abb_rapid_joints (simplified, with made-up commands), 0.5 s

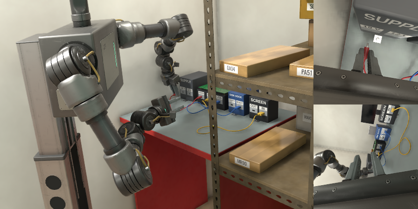R joints 24 8 -95 117 46 -27 -107, 353 168 189, 61 79 1, 30 -22 -93, 26. L joints 91 35 121 94 53 -21 7, 302 738 57, 21 29 -94, 70 -72 -6, 10. Torso joints 777. Base. Camera 449 -1301 698, -12 94 -32, 99 10 -9
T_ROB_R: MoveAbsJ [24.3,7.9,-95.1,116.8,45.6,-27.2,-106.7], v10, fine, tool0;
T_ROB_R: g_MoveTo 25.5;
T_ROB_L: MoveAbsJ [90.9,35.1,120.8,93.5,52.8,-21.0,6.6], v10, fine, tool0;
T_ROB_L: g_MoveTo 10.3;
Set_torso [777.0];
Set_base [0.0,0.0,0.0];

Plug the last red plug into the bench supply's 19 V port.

T_ROB_L: MoveAbsJ [90.8,35.4,120.9,90.6,51.9,-19.4,9.0], v30, fine, tool0;
T_ROB_L: g_MoveTo 0.3;
